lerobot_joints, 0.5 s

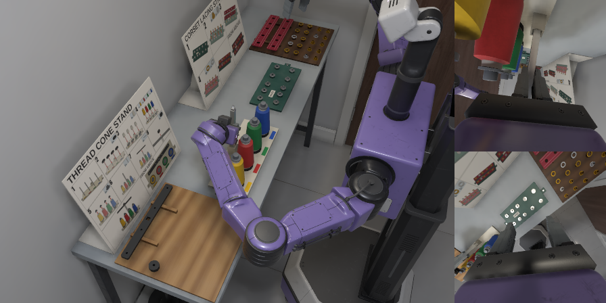R joints 148 62 69 96 -9 -149 -58, 445 -359 311, 15 -9 -98, -49 -87 0, 64. L joints 95 57 89 105 119 62 108, 496 70 133, 0 -83 -56, 100 0 1, 13. Torso joints 584. Base. Camera 124 988 1131, 26 -61 -75, -92 -39 0
{"right_j1.pos": 147.6, "right_j2.pos": 62.3, "right_j3.pos": 68.9, "right_j4.pos": 95.6, "right_j5.pos": -8.9, "right_j6.pos": -149.3, "right_j7.pos": -57.7, "right_grip.pos": 68, "left_j1.pos": 94.9, "left_j2.pos": 56.8, "left_j3.pos": 89.2, "left_j4.pos": 105.4, "left_j5.pos": 119.4, "left_j6.pos": 62.4, "left_j7.pos": 107.6, "left_grip.pos": 14, "t1.pos": 583.6, "forward.pos": 0.0, "left.pos": 0.0, "turn_left.pos": 0.0}

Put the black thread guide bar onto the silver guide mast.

{"right_j1.pos": 147.6, "right_j2.pos": 62.3, "right_j3.pos": 68.9, "right_j4.pos": 95.5, "right_j5.pos": -8.8, "right_j6.pos": -149.3, "right_j7.pos": -57.7, "right_grip.pos": 68, "left_j1.pos": 94.8, "left_j2.pos": 56.7, "left_j3.pos": 89.2, "left_j4.pos": 105.3, "left_j5.pos": 119.4, "left_j6.pos": 62.2, "left_j7.pos": 107.6, "left_grip.pos": 32, "t1.pos": 583.5, "forward.pos": 0.0, "left.pos": 0.0, "turn_left.pos": 0.0}
